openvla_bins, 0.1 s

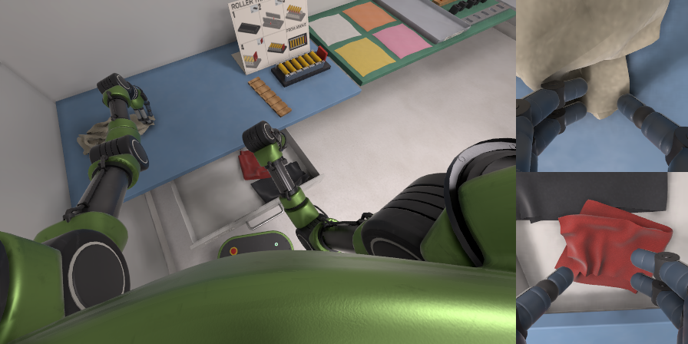R 52 -63 786, -5 32 95, -86 46 -20, 49, tips 0 -34 146, 12 33 147, -12 32 147. L -513 -258 909, 0 46 89, -11 -88 45, 25, tips 0 22 146, 12 -21 147, -12 -20 147. Base. Head -9 66. Camera 1544, 0 -41 -91

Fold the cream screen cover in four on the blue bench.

128 128 128 128 128 128 100 128 128 128 128 128 128 128 128 128 128 128 128 128 128 128 51 128 128 128 128 128 128 128 128 128 128 128 128 128 128
